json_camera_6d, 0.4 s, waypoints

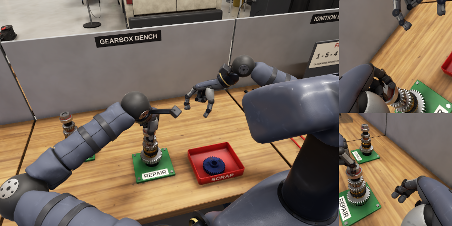R 100 -10 856, -27 93 25, -78 -36 51, 63, tips 15 8 124, 24 86 125, 6 86 125, -10 40 66, -21 39 60. L -53 73 791, 2 79 61, -14 61 -78, 37, tips 15 -12 124, 14 -85 125, 7 -43 74, -10 -40 66, -21 -39 60. Camera 1572, -2 -80 -61
{"right": {"position": [0.100, -0.010, 0.856], "rotation": [-0.564, 0.055, -0.824, -0.780, -0.364, 0.509], "gripper": 0.063, "thumb": [0.015, 0.008, 0.124], "index": [0.024, 0.086, 0.125], "middle": [0.006, 0.086, 0.125], "ring": [-0.010, 0.040, 0.066], "little": [-0.021, 0.039, 0.060]}, "left": {"position": [-0.053, 0.073, 0.791], "rotation": [0.990, 0.068, -0.126, -0.141, 0.607, -0.782], "gripper": 0.037, "thumb": [0.015, -0.012, 0.124], "index": [0.014, -0.085, 0.125], "middle": [0.007, -0.043, 0.074], "ring": [-0.010, -0.040, 0.066], "little": [-0.021, -0.039, 0.060]}}

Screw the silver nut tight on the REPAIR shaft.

{"right": {"position": [0.098, -0.010, 0.857], "rotation": [-0.564, 0.056, -0.824, -0.781, -0.362, 0.509], "gripper": 0.063, "thumb": [0.015, 0.008, 0.124], "index": [0.024, 0.086, 0.125], "middle": [0.006, 0.086, 0.125], "ring": [-0.010, 0.040, 0.066], "little": [-0.021, 0.039, 0.060]}, "left": {"position": [-0.061, 0.053, 0.817], "rotation": [0.993, 0.050, -0.107, -0.115, 0.606, -0.787], "gripper": 0.036, "thumb": [0.015, -0.012, 0.124], "index": [0.015, -0.081, 0.125], "middle": [0.007, -0.043, 0.074], "ring": [-0.010, -0.040, 0.065], "little": [-0.021, -0.039, 0.059]}}
